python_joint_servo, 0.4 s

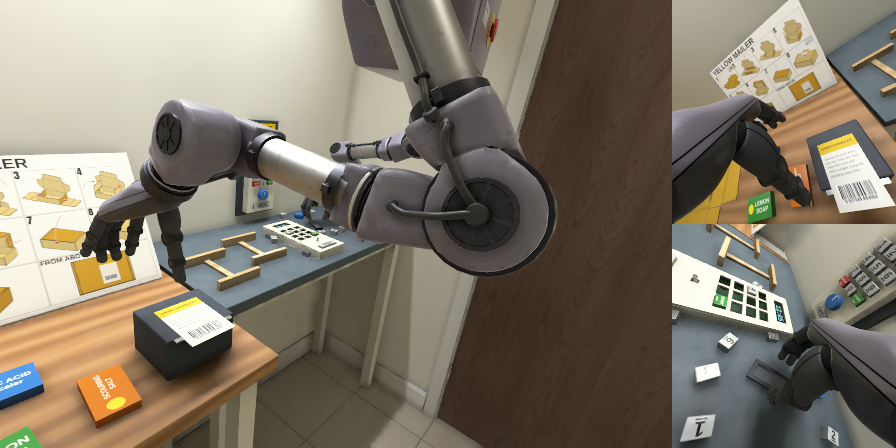R joints 0 39 71 77 -60 -74, 394 -480 42, 0 0 -100, 67 74 0, 44, tips 15 17 124, 23 76 125, 5 76 125, -11 40 66, -27 37 60. L joints -42 14 139 3 -60 12, 260 300 188, 0 0 -100, -100 0 0, 96, tips 15 12 123, 26 -105 124, 5 -106 125, -16 -106 122, -40 -102 103. Torso joints 698. Base. Camera -161 618 443, 38 -87 -32, -89 -43 13
right.servo_j([0.004, 0.677, 1.238, 1.344, -1.054, -1.300])
right.gripper.move(0.044)
right.move_thumb(0.015, 0.017, 0.124)
right.move_index(0.023, 0.076, 0.125)
right.move_middle(0.005, 0.076, 0.125)
right.move_ring(-0.011, 0.040, 0.066)
right.move_little(-0.027, 0.037, 0.060)
left.servo_j([-0.732, 0.236, 2.426, 0.051, -1.044, 0.205])
left.gripper.move(0.096)
left.move_thumb(0.015, 0.012, 0.123)
left.move_index(0.026, -0.105, 0.124)
left.move_middle(0.005, -0.106, 0.125)
left.move_ring(-0.016, -0.106, 0.122)
left.move_little(-0.040, -0.102, 0.103)
torso.move(0.698)
base.move(0.000, 0.000, 0.000)

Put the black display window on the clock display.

right.servo_j([0.025, 0.666, 1.196, 1.350, -1.066, -1.339])
right.gripper.move(0.045)
right.move_index(0.023, 0.077, 0.125)
left.servo_j([-0.732, 0.237, 2.427, 0.052, -1.044, 0.206])
